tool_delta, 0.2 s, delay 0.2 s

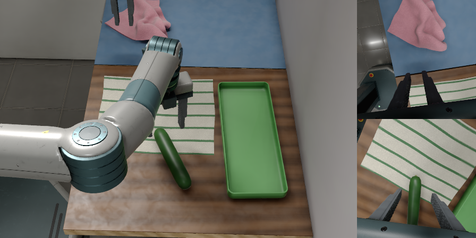R -26 1002 795, 0 100 0, 95 0 33, 76. L -153 940 1145, 0 100 0, 100 0 -4, 29. Base. Camera 1865, 1 77 63, 100 -1 0

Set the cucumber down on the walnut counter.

R453505492500500488500 L500500500 B500500500
